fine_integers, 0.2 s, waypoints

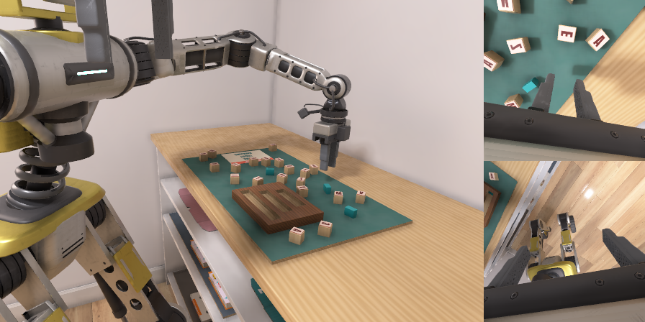R 301 -163 361, 0 0 -100, 0 -100 0, 110. L 518 392 63, 0 0 -100, 51 86 0, 30. Base. Camera 499 -483 365, -24 91 -33, 97 26 2
30069,-16284,36106,-31402,20,-2,11000,51819,39239,6330,-8264,-30302,49,3035,0,0,0

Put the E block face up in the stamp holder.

30072,-16285,36100,-31403,20,0,11000,51818,39236,6357,-8297,-30298,44,3035,-5,1,0
